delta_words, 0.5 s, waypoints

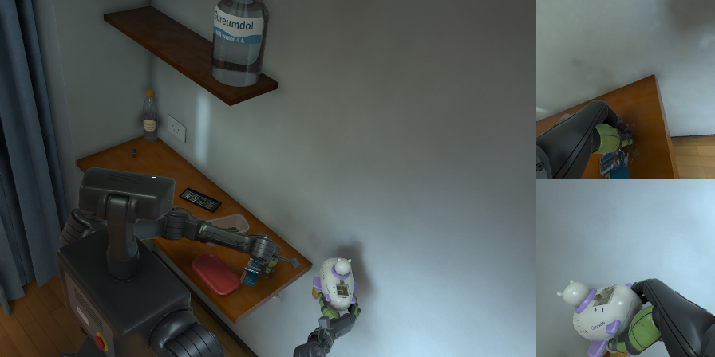R 357 1121 879, -5 11 99, 100 5 4, 73, tips 16 3 125, 22 92 126, 4 90 125, -12 85 121, -28 104 102. L 179 1256 1078, -1 100 1, -34 0 -94, 0, tips 13 -44 125, 16 -55 127, 6 -44 64, -10 -41 57, -22 -41 51. Base. Camera 1271, 9 62 78, 99 -14 0

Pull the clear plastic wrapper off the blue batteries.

R away 1 tipaway 0 close 15t505554487i499463496m500480498r500500500l500501499 L up 16 near 1 tipleft 1t503483494i504522491m500499499r499497499l500499500 B500500500
